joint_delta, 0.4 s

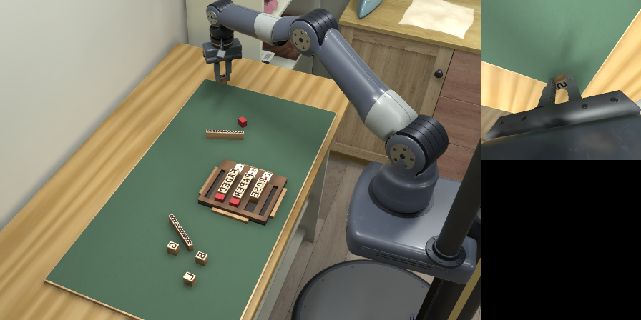R joints 26 69 29 0 82 -151, 655 -288 80, 0 -1 -100, 81 58 0, 23. Torso joints 528. Base. Camera 151 1019 1079, 23 -68 -70, -94 -33 1

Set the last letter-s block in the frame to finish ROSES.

R435333801501367654487 B500500500
